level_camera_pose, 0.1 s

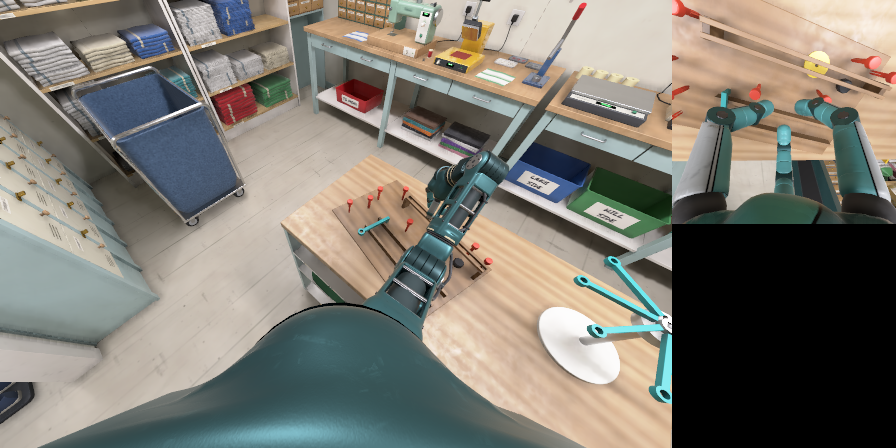R 317 562 449, 6 100 2, 32 0 -95, 30, tips 0 -23 152, 20 12 153, -20 12 152. Base. Head 3 55. Camera 1531, 0 82 58, 100 0 0
R579641362506600502532500405030t500500500i500500500m500500500 B500500500 E500500

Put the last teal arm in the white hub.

R579644362506600502532500405030m500501501 E501500
